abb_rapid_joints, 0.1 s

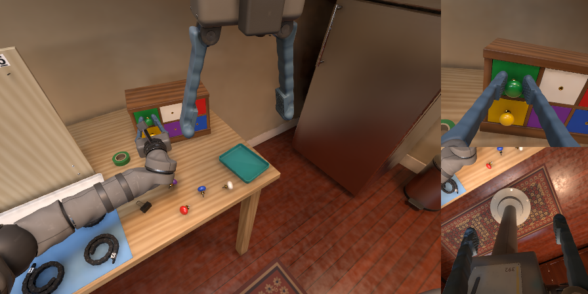R joints 127 33 -81 114 -94 127 -139, 327 -94 1255, 0 0 -100, 5 -100 0, 124. L joints 54 20 -78 84 -9 -83 -61, 757 98 959, 99 15 -3, 15 -99 0, 24. Camera 100 -18 1430, 70 -16 -70, -22 -98 0
T_ROB_R: MoveAbsJ [127.3,33.0,-80.9,114.3,-93.6,127.1,-139.5], vmax, fine, tool0;
T_ROB_R: g_MoveTo 124.0;
T_ROB_L: MoveAbsJ [54.4,20.3,-78.5,84.1,-8.8,-83.1,-60.9], vmax, fine, tool0;
T_ROB_L: g_MoveTo 24.3;

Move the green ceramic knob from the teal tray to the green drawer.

T_ROB_L: MoveAbsJ [54.5,20.2,-78.6,83.5,-9.3,-82.9,-60.7], vmax, fine, tool0;
T_ROB_L: g_MoveTo 15.1;
